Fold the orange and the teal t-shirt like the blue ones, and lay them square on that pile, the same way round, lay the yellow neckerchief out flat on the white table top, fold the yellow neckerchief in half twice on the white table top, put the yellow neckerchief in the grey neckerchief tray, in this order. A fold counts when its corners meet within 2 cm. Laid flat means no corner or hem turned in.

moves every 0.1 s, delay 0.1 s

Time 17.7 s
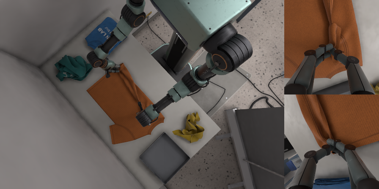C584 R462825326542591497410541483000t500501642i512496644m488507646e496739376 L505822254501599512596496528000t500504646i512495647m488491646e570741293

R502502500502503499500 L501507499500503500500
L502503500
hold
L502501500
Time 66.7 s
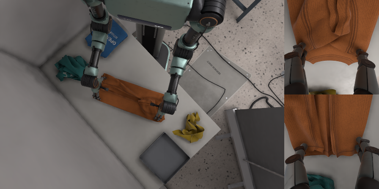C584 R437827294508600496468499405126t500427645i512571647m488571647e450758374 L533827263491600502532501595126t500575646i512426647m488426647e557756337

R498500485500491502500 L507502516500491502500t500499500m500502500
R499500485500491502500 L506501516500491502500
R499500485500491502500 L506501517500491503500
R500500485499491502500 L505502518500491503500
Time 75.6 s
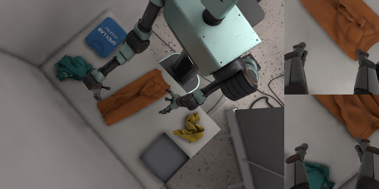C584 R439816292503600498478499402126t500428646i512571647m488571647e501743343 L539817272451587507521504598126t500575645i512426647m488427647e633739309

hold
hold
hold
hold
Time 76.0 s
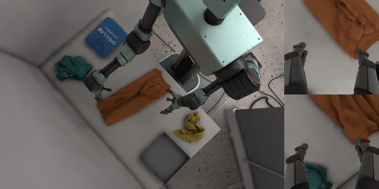C584 R440816291503600498479499402126t500428646i512571647m488571647e501743342 L540816272451587506520504598126t500575645i512426647m488427647e634739310

hold
hold
R502498501500501500500t500508500i500492500m500491500 L499499498500501500500t500491500i500508500m500508499
R500496501499502500500t500512500i500488500m500488500 L494498495500502499500t500487500i500512500m500511499
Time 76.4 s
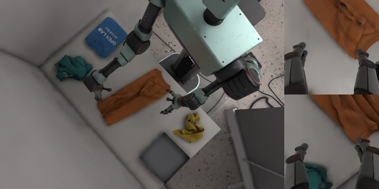C584 R440816291503600498479499402126t500428646i512571647m488571647e501743342 L540816272451587506520504598126t500575645i512426647m488427647e634739310

R498494502498504500500t500511500i500488500m500488500 L487495491501503497500t500488500i500511500m500511500
R498492502498507499500t500508500i500489500m500489500 L480492487501504496500t500491500i500510500m500511500
R498490502497510498500t500505500i500489500m500489500 L471489483501506495500t500493500i500511500m500512500
R496487501496511499500t500505500i500489500m500488500 L465488480501507494500t500494500i500511500m500511500
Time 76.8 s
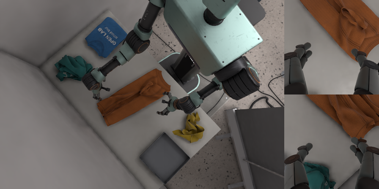C584 R439814292504600495472497404098t500441646i512556647m488556647e501744343 L533814268455589510525502597103t500561646i512440647m488441647e628744307

R496486500496512499500t500506500i500489500m500489500 L461487479501508493500t500494500i500511500m500511500
R496487498496512498500t500507500i500489500m500488500 L461487480501508492500t500494500i500511500m500511500
R496487497496512498500t500508500i500488500m500488500 L460486480502508493500t500493500i500511500m500511500
R496487497496512498500t500509500i500488500m500488500 L460487481502508493500t500492500i500511500m500511500
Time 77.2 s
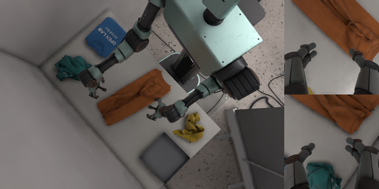C584 R436808291505599489456492411078t500448646i512543647m488542647e500744345 L517808260465592516536498593083t500554646i512454647m488454647e608754297

R496487497496512499500t500509500i500488500m500488500 L460488481501508493500t500491500i500511500m500512500
R496488496496512498500t500509500i500488500m500488500 L459488482501509493500t500491500i500512500m500512500
R497489495496511497500t500509500i500488500m500488500 L460489483500510496500t500491500i500512500m500512500
R496489493495510497500t500511500i500493500m500494500 L459489483499511500500t500492500i500513500m500513500
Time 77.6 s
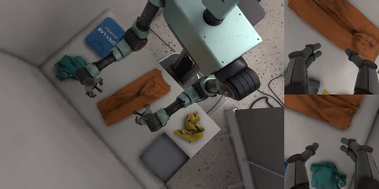C584 R434803289505598482440489420054t500458646i512530647m488529647e498744346 L500803253477595521547492588060t500544646i512466647m488467647e585757285

R497490491495509497500t500512500i500494500m500494500 L460490484498512503500t500489500i500511500m500506500
R498490488495509496500t500512500i500496500 L459490484498514505500t500488500i500506500m500506500
R500490486495509496500t500506500i500498500m500498500 L460491486498514505500t500488500i500504500
R500490483495509496500t500508497i500492498m500493498 L458491486497514506500t500497499i500503499
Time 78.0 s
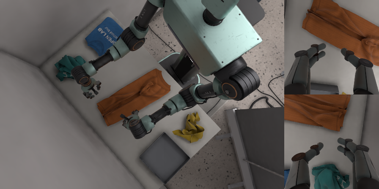C584 R432799285508596475430487430034t500471646i512522647m488522647e496743346 L482799247478595523563496578037t500531646i512478647m488477647e568753275

R501491481495508496500t500505499i500499500m500499500 L458491488497513506500t500492498i500508498m500508498
R502492479495508496500t500508498i500495499m500495499 L459491489498513506500t500496500i500501500m500501500
R503491478495508496500t500514496i500491497m500491497 L459491489498513505500t500493499i500504499m500505499
R503492477495508496500t500500501i500500499m500501500 L459491489498513505500t500486496i500508497m500509497
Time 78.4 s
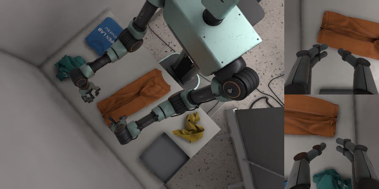C584 R431796277510594467421487440023t500478644i512519646m488518646e493740344 L464796242475594525577503564025t500524645i512482646m488481646e553746267

R503493479495507496500t500497502i500504501m500504501 L465493492498511505500t500499500i500499500m500499500
R503495484496505497500 L475494494498508504500i500495501m500496501
R504496489498504499500 L485495497499506503500m500493502
R504497494499502500500 L493496499499503502500
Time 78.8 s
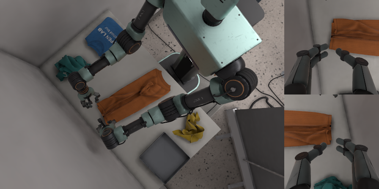C584 R431793269511591460415488449024t500478646i512520646m488520646e491737340 L450793238474593526585509552022t500521645i512482646m488482646e540734259

L499498499
L502499500500500501500
R503500500500500500500
hold
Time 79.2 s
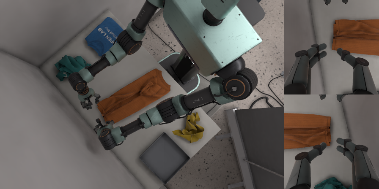C584 R432793268511591460414488450026t500478646i512521647m488520647e492737340 L448793238474593526586510550026t500522645i512479646m488480647e538731257

hold
R503503500e488495500 L504503501e490491496
R503510501e488502500 L504509501e490498496
R503518501e487509500 L504518501e489505495
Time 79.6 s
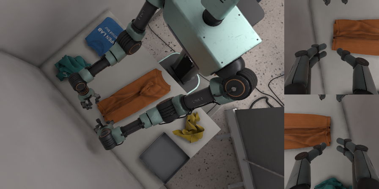C584 R432794267511591460414488450026t500478646i512521647m488520647e491737340 L448794238474593526586510550026t500522645i512479646m488480647e538732257

R502524500e487512500 L503524501e489507495
R502526500e487513500 L503526500e489508495
R503525500e488513500 L503524500e489508495
R503521501e489513500 L503520501e490508495
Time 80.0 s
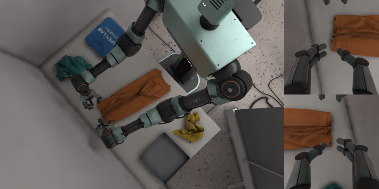C584 R431804267511591460414488450026t500478646i512521647m488520647e491745340 L448804238474593526586510550026t500522645i512479646m488479647e538739257

R503519501e489513500 L504519501e490508496
R503519501e488513500 L504518501e490509496
R503522500e488513499 L504521501e490509496
R503521500e488513499 L503520501e490509496
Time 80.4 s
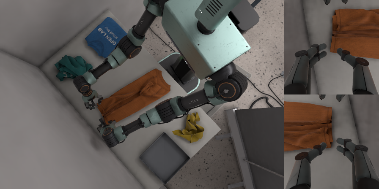C584 R432813268511591460414488450026t500478646i512521647m488520647e491754340 L448813238474593526586510550026t500522645i512479646m488479647e538748257

R503520500e489514499 L503521501e490509496
R503517500e489514500 L503516501e491510496
R503512501e490512499 L504512501e491509497
R503504501
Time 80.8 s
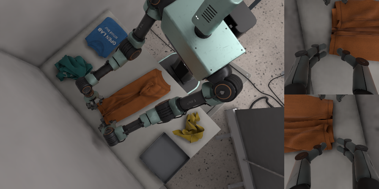C584 R431821267511591460414488450026t500478646i512521647m488520647e491763340 L448821238474593526586510550026t500522645i512479646m488479647e538757257

hold
hold
hold
hold
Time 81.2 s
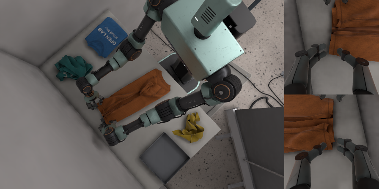C584 R432821268511591460414488450026t500478646i512521647m488520647e491765340 L448821238474593526586510550026t500522645i512479646m488479647e538760257

R503502500500497500500 L503502501500501500500
R504505500500494500500 L502505501500502500500
R505509500500490500500 L502509502500504500500
R507511500500487500500 L502510503500505501500
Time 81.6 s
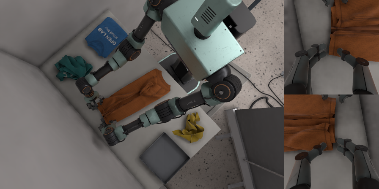C584 R432823267513591460417488445026t500478646i512521647m488520647e490765339 L448823238474593527587510549026t500522645i512479646m488479647e537759257

R507510500500488500500 L503510503500504501500
R506506500500492500500 L504506502500502500500
R505503501500496500500 L505502502500501500500
hold
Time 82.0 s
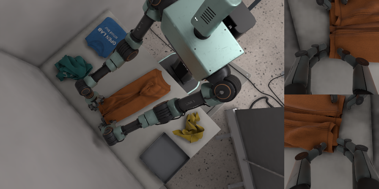C584 R433827267519591463426489434025t500478646i512521647m488520647e487761338 L447827238476593528589510544026t500522645i512479646m488479647e535756255

R504500501 Lt500500501
Rt500499500
hold
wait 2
R504501500t500498500 L504500502
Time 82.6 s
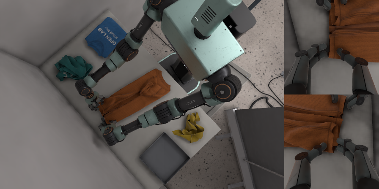C584 R434827267520591463426489434025t500479645i512521647m488520647e487761338 L447827239476593528589510544025t500521646i512479646m488479647e535756255

R504502500 L504501502
hold
Rt500498501 Lt500501500
R503502500
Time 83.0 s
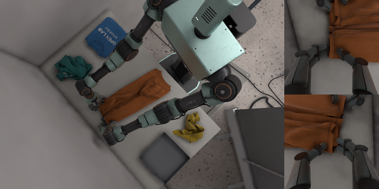C584 R434827267520591463426489434025t500479645i512521647m488520647e487761338 L447827239476593528589510544025t500521646i512479646m488479647e535755255

L504502502t500502500
hold
R504503501t500498501 L505501502
hold
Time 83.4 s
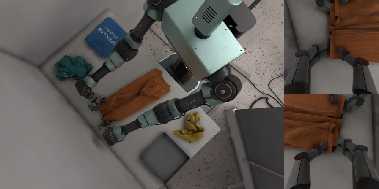C584 R434827267520591463426489434025t500478645i512521647m488520647e486760337 L447827239476593528589510544025t500522645i512479646m488479647e534755254

Rt500498502 Lt500502501
hold
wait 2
R505503501t500505500i500495500m500495500 Lt500497501i500505500m500505500
R505503502t500506500 L505501502
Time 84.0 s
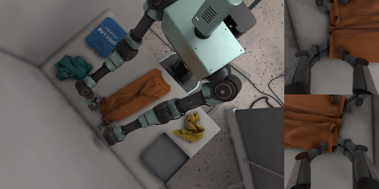C584 R434827267520591463426489434025t500478646i512521647m488520647e486760337 L447827239476593528589510544025t500521645i512479646m488480647e534755255

R506503502t500506500i500495500 L506501503t500496500m500505500
R505503502t500505500i500495500m500495500 L507501503t500495500i500505500m500505500
R505502502t500505500i500495500m500495500 L507502503t500495500i500505500m500505500
R505503503500499501500t500505500i500495500m500495500 Lm500505500
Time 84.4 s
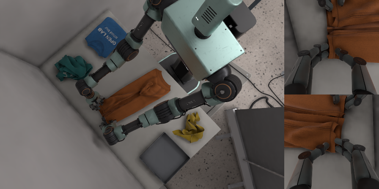C584 R434827267520591463426489434012t500486645i512515647m488515647e487761338 L448827239476593528589510544014t500516645i512485647m488485647e535757255

R506503503t500505500i500495500m500495500 L506502502t500496501i500505500m500505500
R506503503500500500500t500505500i500495500m500494500 L507502503t500496500i500505500m500506500
R506504503t500505500i500495500 Lt500495500i500505500m500506500
R506504503t500505500i500495500m500494500 L506503503t500495500i500505500m500506500
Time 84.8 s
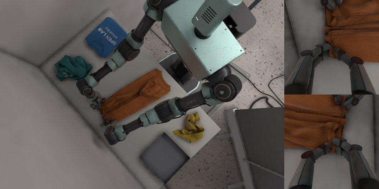C584 R435827268519591462426487434002t500491645i512509647m488513647e488763339 L449827240475593528589510544005t500511645i512490647m488489647e537758256

Rt500505500i500494500m500493499 L506503503500500500500t500495500i500505500m500506499
Rt500505500i500494500m500492499 Lt500495500i500505500m500507499
Ri500493500m500492499 Lt500495500i500506500m500507499
Ri500494499m500492499 Lt500494499i500506499
